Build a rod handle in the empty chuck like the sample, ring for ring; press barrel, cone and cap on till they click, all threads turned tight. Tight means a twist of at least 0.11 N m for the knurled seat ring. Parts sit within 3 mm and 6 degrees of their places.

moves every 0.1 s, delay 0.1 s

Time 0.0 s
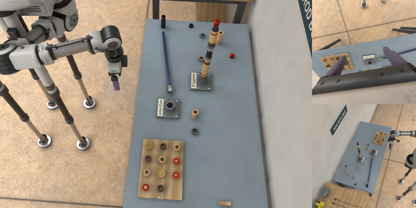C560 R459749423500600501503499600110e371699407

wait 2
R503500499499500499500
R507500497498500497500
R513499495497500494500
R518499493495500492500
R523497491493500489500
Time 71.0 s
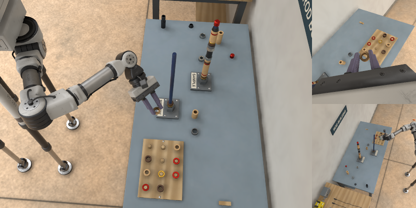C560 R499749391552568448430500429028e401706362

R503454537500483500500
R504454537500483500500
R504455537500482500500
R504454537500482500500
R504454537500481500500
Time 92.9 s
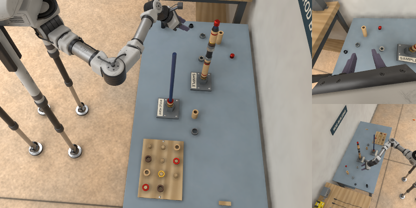C560 R540771515569569523532500405045e460735423

R552513516501493499500e518502530
R551513516501493500500
R551513515500494500500
R551513516500494499500
R551513516500494499500
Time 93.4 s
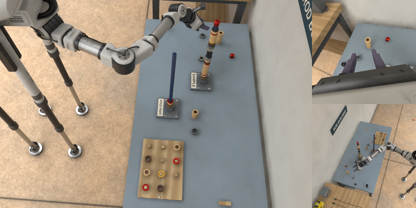C560 R566778523566569530542500409045e468736440

R550514515501494499500
R542516513500495499500
R533520510500496499500
R520520506
R510518502500499500500
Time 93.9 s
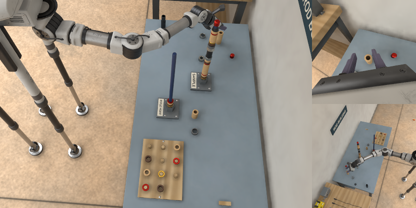C560 R588788529563568537550500414045e474741462

R503510501
hold
hold
hold
hold
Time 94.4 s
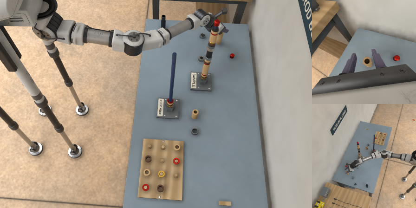C560 R588791529563568537551500414045e474742463

R496505497
R493510494
R494515493
R497517496
R499518499
R500515500
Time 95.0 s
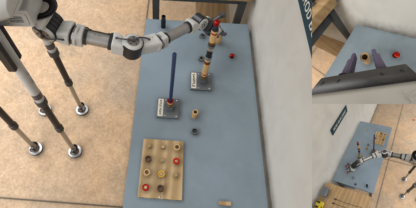C560 R586798527563568537551500414045e472746460

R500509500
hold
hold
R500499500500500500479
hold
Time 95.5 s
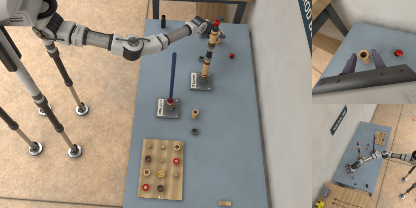C560 R586800527563568537551500414045e472747461

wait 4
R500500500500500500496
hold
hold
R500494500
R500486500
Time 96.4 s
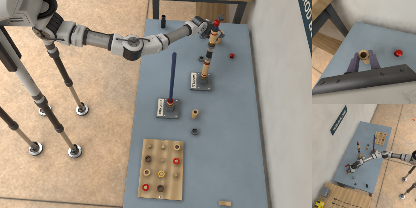C560 R586799527563568537551500414028e472746460

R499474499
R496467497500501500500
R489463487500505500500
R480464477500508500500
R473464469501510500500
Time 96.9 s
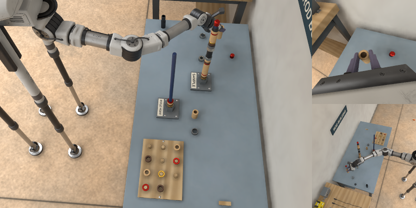C560 R582784523565568533545499411028e471738450

R469465466501511501500
R468466465500512501500
R468466465500513501500
R468466465500513500500
R468465465500512500500
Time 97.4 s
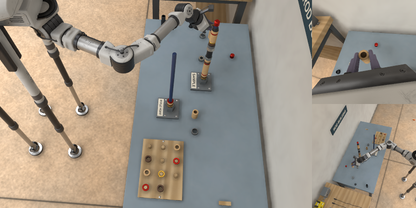C560 R566766506571568519526500403028e463729429

R468466465500512501500
R468465465500512501500
R468466465500512501500
R468466465500512501500
R468466464500512501500
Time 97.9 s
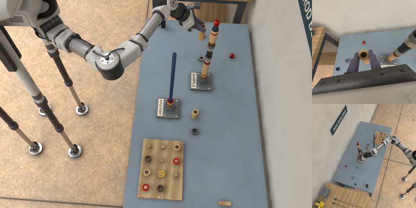C560 R548747487573568503503501400028e453719415

R468466464499511500500
R468466464499511500500
R468466465500511501500
R468466465500511501500e473477483
R468466464500511501500
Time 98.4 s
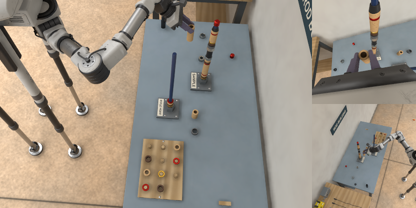C560 R532730469572568489485500401028e440709405

R468466464500511500500
R468466464500510500500
R468466464500510501500
R468466464500510501500
R468466464500510500500
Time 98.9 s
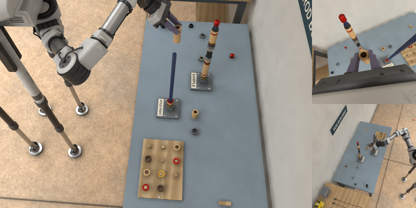C560 R518714453570568477469500405028e425700398

R467467463500510500500
R467467463500510501500
R469467464500510501500
R474469468500509500500
R481473472500507500500
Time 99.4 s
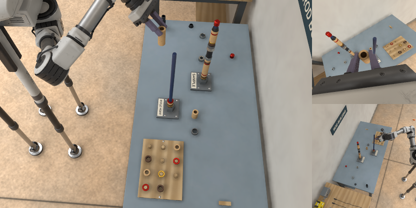C560 R502698435565568466454500411028e410694394

R492479479500504500500
R502485486500502500500
R505492493
hold
hold
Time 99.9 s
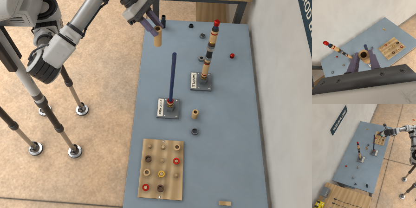C560 R501691429563568464450500413028e407692394

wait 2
R506500497
R512500493
R518500489
R521500487
R522500486
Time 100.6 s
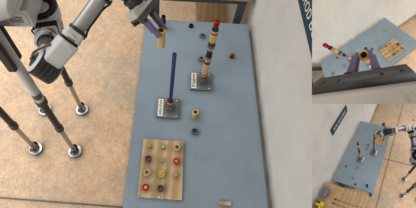C560 R506691426563568464450500413028e409692394

R522500486
R519500488
R515500490
R508502495
R503505499
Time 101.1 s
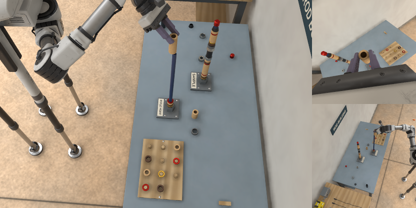C560 R515691420563568464450500413028e413693395

R500508500
R500510500500501500500
R500515500
R500521500
R501533500
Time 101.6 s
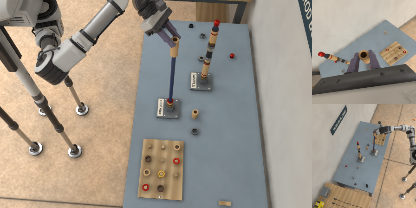C560 R515697420563568463450500414028e412696394

R501544500
R501551501
R500554501
R500555501
R500555500
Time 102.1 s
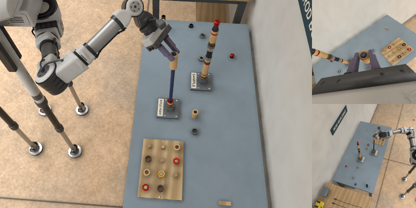C560 R515720420563568463450500414028e410708389

R501555501
R501555501
R500555501
R500555501
R500555501
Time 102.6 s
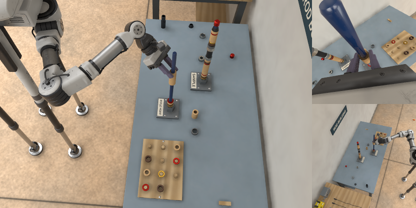C560 R516748421563568463450500413028e409722387

R501554500
R501551500
R500547501
R500536501
R500524501500500500516
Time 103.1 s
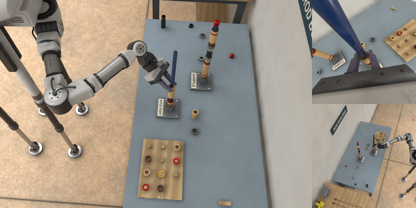C560 R516773421563568463450500413028e408736387

R500511501
R500504501
hold
hold
hold
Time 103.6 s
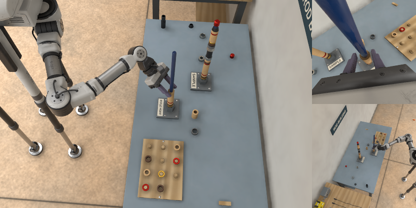C560 R516777422563568463450500413044e408738387

hold
hold
hold
hold
hold
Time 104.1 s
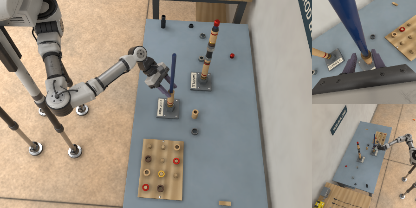C560 R516777422563568463450500413044e408738387

R494497503
R486494507
R477490512
R471489512
R472493500500502501500
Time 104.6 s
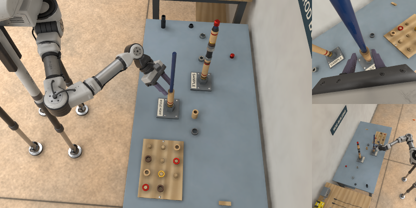C560 R508774426564568463450500413044e404736386

R475500485500503501500
R477507467500505500500e463500495
R476512455500506500500e453502495
R474514449500506500500e449503498
R474516448500506500500e450505501
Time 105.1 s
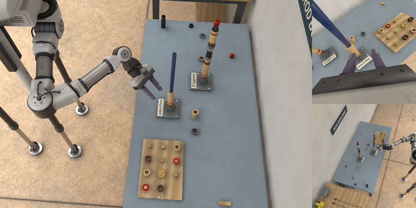C560 R496776412561568459444500417044e385737384

R476516446500507500500
R480516445500507500500
R488516445500507500500
R497517444500508500500e487503502
R510517446500508500500e507505500
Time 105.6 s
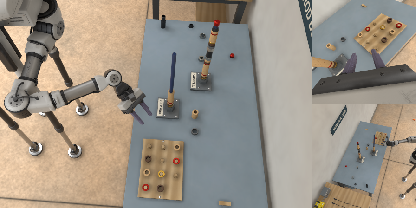C560 R487784385556568453435501424044e368740386

R522517450499507500500e521507498
R535515458500506500500e535508497
R543514464500505500500
R549512468500504500500
R549513471499504500500
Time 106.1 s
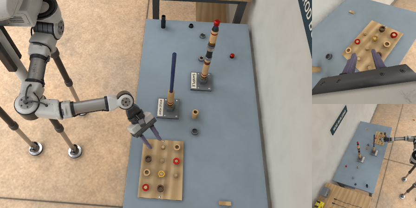C560 R503793361549569446426500432044e385743385

R544515476500504499500
R536518481500503499500
R523519488500502499500
R511518495
R504512500
